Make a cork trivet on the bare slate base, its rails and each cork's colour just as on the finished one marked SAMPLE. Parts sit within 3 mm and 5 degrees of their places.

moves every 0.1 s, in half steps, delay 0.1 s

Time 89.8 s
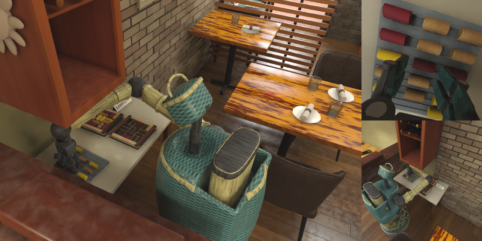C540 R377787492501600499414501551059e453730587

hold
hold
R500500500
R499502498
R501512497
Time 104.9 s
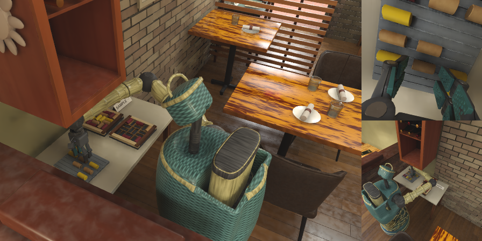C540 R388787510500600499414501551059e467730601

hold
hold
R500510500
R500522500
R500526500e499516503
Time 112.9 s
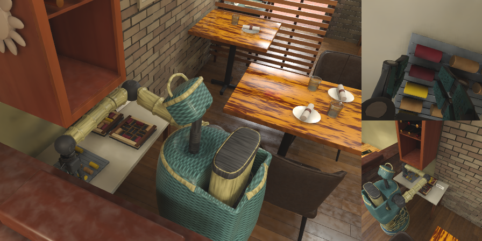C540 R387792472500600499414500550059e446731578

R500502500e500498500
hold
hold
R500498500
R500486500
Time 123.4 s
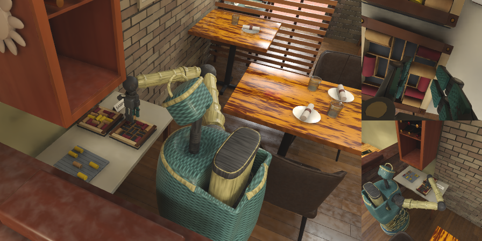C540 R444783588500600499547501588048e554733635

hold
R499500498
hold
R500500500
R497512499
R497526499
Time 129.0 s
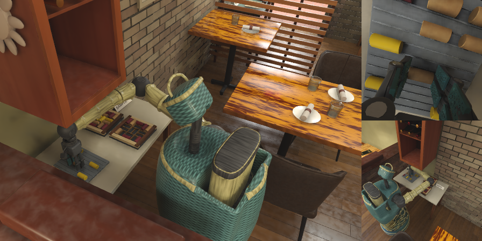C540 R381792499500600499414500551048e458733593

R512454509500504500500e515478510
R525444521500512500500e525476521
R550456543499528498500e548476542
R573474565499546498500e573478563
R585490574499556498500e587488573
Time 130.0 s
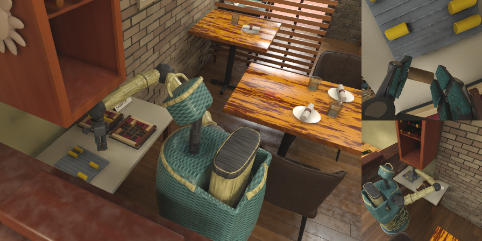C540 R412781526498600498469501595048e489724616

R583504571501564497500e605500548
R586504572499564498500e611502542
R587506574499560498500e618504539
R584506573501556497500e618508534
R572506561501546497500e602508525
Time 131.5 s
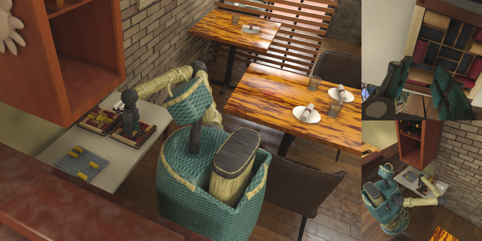C540 R446784556500600499548501588048e539727633

R502530499
R501528497e500518504
R501520497
R500514500
hold
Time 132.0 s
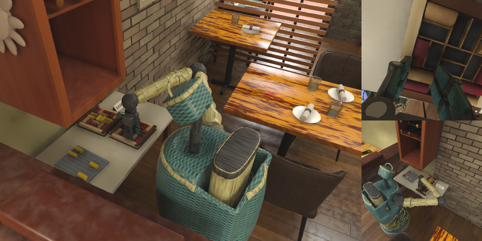C540 R447791555500600499548501588048e539730633

R500502500500500500510
R500500500500500500506
hold
R499500498
R499498498
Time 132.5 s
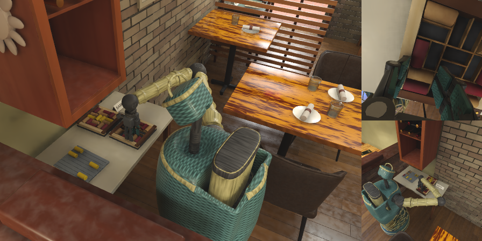C540 R447792555500600499548501588054e539730633

R499486498
R497474495500498500500
R484468475500490500500
R465470451500478500506e437482488
R446480425500466500500e400484479
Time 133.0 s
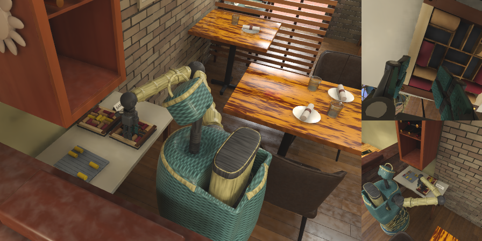C540 R444786552500600499543501590054e536727633

R435492408500458500500e377486469
R429498402500454500500e369488459
R428502400500452500500e370494452
R431504401498448501500e380498449
R431504401498446501500e383502443
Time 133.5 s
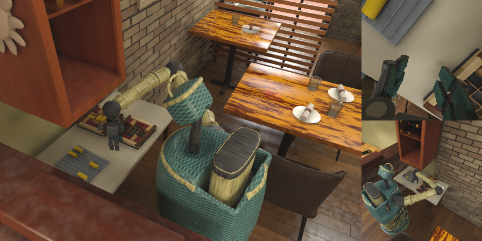C540 R426784527501600499503501600060e504724623

R429504402501446502500e387502438
R429504402501446502500e391506432
R430504399498446501500e398508428
R429504402498446501500e401512421
R429502402499448503500e409510419
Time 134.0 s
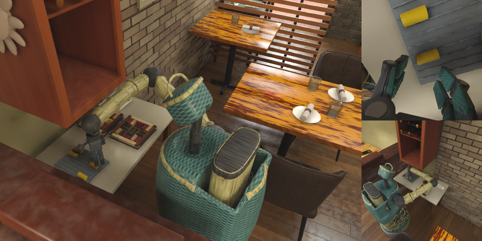C540 R407786500501600499454501589060e473724605

R429502402499450503500e412512413
R429504402499452503500e418514410
R431506405499456503500e429508413
R444504421499464503500e443506424
R456502440499474503500e459506440
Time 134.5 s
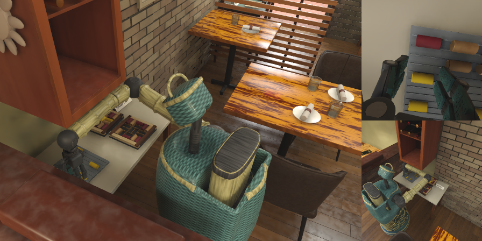C540 R389786474501600499420501560060e450727581

R470500462499484503500e475504461
R482500480499490503500e487504480
R494500492
R497500499
hold
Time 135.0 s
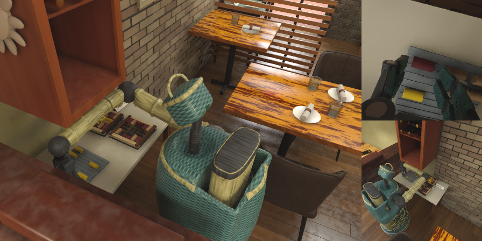C540 R383787466500600499413500550060e443728571

hold
R500510500
R502522499
R502526499
R500522500e499514503
R500514500e499512503
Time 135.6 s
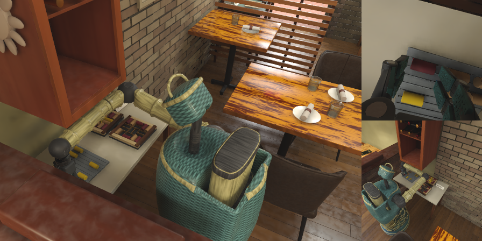C540 R383790466500600499414500550060e443729571

R500508500500500500479e498510501
hold
hold
hold
R500498500
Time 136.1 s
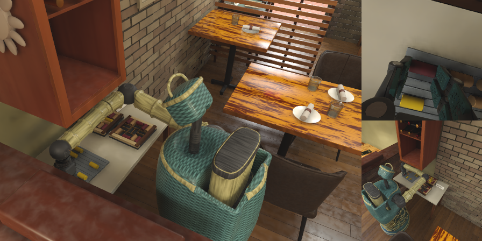C540 R383793466500600499414500550048e442731572

R500488500
R501474502
R506456511500504500500e509478509
R514446526500510500500e519476522
R529454555499520498500e537474548
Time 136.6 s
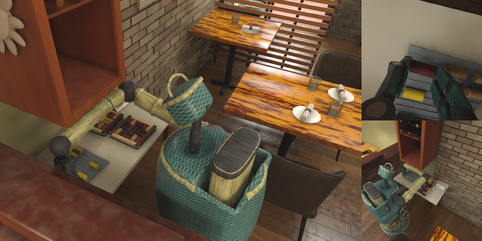C540 R384786468499600499415500552048e443728572

R542470582499532498500e554480571
R548488597499540498500e565490583
R549500601501544497500e573492586
R551504600502546499500e574496578
R551504600502548499500e581494579
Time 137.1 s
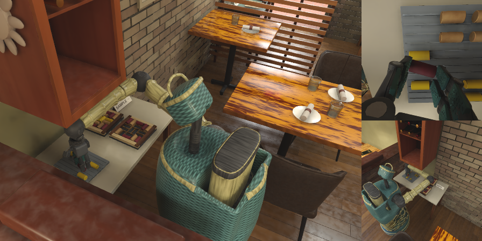C540 R396780491499600499437501577048e459724591

R551504600499550498500e583498574
R549504601499552498500e588498571
R549506601501552497500e591498567
R551506600501550497500e596500564
R551504600502550499500e597502559
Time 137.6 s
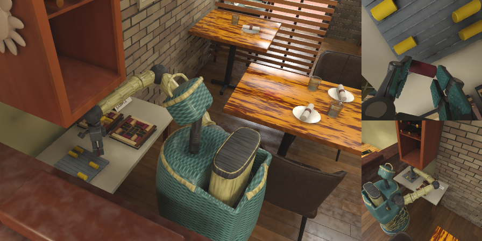C540 R409781518499600499479501598048e482723611

R549504601502550499500e599504553
R549504599499550498500e601504548
R549504599499548498500e602506543
R550502598502544499500e602508538
R548504594502540499500e596510530
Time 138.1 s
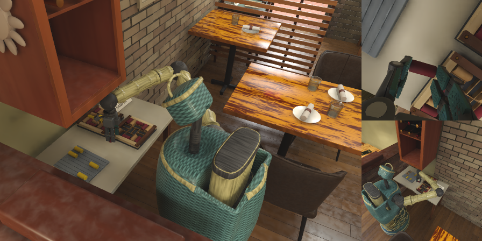C540 R423783545499600499525502597048e510724626

R540504578501532497500e581508524
R530502561501524497500e564508518
R519500540502516499500
R512500523502508499500
R505500509
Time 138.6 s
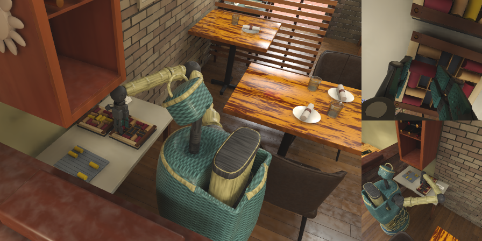C540 R432783563500600499547501588048e530727632

hold
hold
R497514499500502500500
R497528499
R498532501
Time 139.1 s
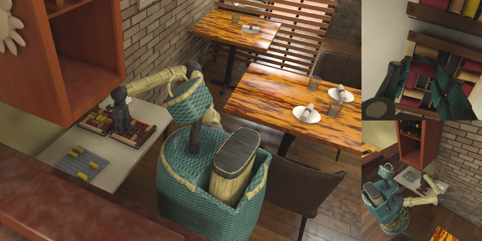C540 R432785563500600499548501588048e531727632

R500526500e499518503
R499520498
R499514498
R500506500
R500502500500500500510
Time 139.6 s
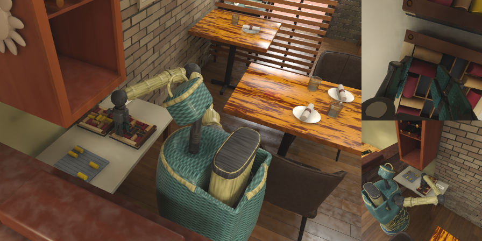C540 R432791563500600499548501588048e530730632

R500502500500500500506
hold
hold
R499496498
R499486498
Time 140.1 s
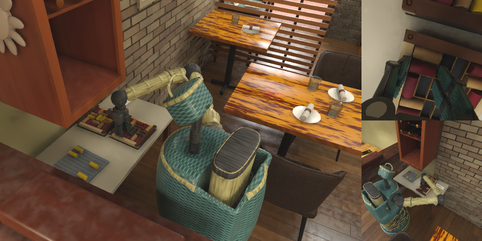C540 R432792564500600499548501588054e530730632

R495474496500496500500
R476468485498482501500
R454470470498466501506e444488485
R433482456500450500500e419496480
R423494450500440500500e403500472
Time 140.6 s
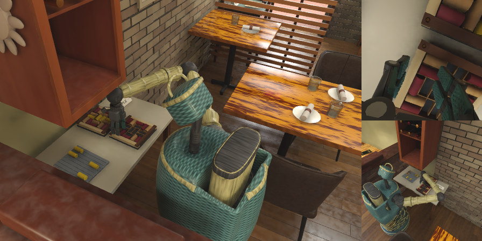C540 R423785558500600498526502597060e520727629

R422502449500436500500e404504470
R426502451501436502500e413506469
R428504455501436502500e419508468
R428504455501436502500e423508466
R427504453500436500500e424508464
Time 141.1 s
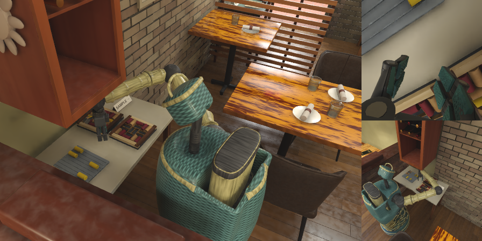C540 R404785546501600499472501596060e500728623

R427504453498438501500e424508459
R426504451499438503500e424508455
R426504451501438502500e428510455
R432504457501448502500e436510457
R443504465499460503500e448508462
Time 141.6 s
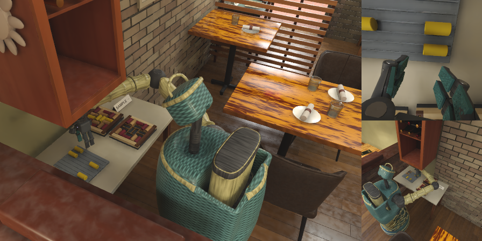C540 R383787532502600499421502562060e475731608

R462502475499474503500e469502476
R479500486499486503500e484502488
R490498494501494502500e496502497
hold
hold
